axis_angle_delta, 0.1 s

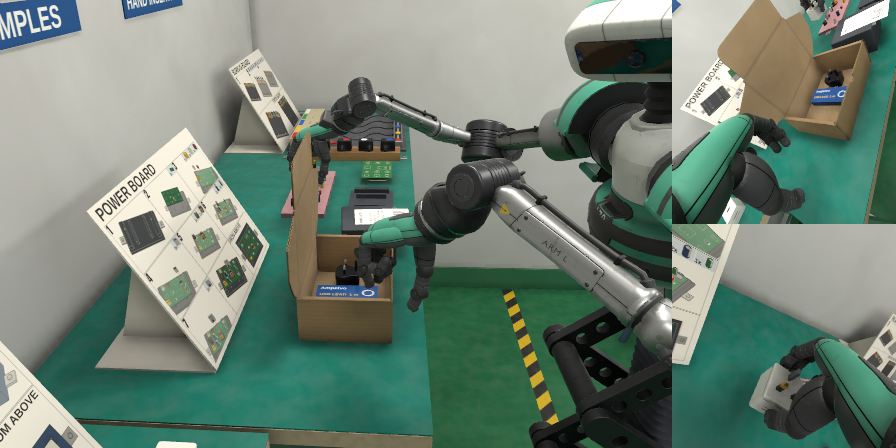R 645 -352 131, 12 -7 -99, 88 -46 13, 43, tips 16 15 124, 24 73 126, 7 74 125, -10 43 56, -22 42 50. L 476 190 165, 12 -4 -99, -72 68 -11, 55, tips 15 -12 125, 24 -82 125, 6 -82 126, -10 -41 66, -21 -39 59. Base. Camera 503 867 571, 6 -91 -42, -100 -6 -3

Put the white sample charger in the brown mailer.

right position: 0.0 -0.1 -0.1; rotation: 0.70 0.71 -0.09 0.1; gripper: 2.8; thumb: 0.2 3.0 -0.7; index: -0.2 -1.5 -0.3; middle: -0.1 -1.4 -0.4; ring: 0.0 0.0 0.0; little: 0.1 -0.1 0.1
left position: 0.0 -0.1 0.0; rotation: 0.90 0.44 -0.01 0.1; gripper: 5.5; thumb: 0.0 0.0 0.0; index: 0.0 0.1 0.0; middle: 0.0 -0.1 0.0; ring: 0.0 0.0 -0.1; little: 0.0 0.0 0.0
base: -1.2 2.2 -1.7
